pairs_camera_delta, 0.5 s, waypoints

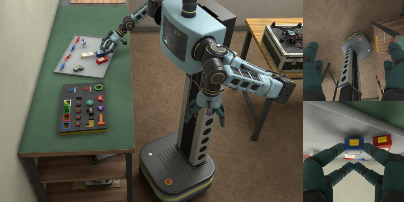R -290 -312 1962, -71 65 29, 34 66 -67, 26, tips 19 -20 131, 19 22 131, -19 7 127, -19 -7 127. L 197 64 1197, -3 72 70, -99 -12 9, 112, tips 19 66 131, 19 -66 131, -19 -66 131, -19 66 131. Base. Camera 2046, 3 -72 -70

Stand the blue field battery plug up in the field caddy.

R: position x=-28 y=+8 z=-121 rotation rx=+8.4 ry=-10.3 rz=-26.9 grip=-15 thumb thumb_x=+0 thumb_y=+12 thumb_z=-3 index index_x=+0 index_y=-19 index_z=-6 middle middle_x=+0 middle_y=-2 middle_z=-1 ring ring_x=+0 ring_y=+2 ring_z=-1 | L: position x=+0 y=+0 z=+0 rotation rx=+0.0 ry=+0.0 rz=+0.0
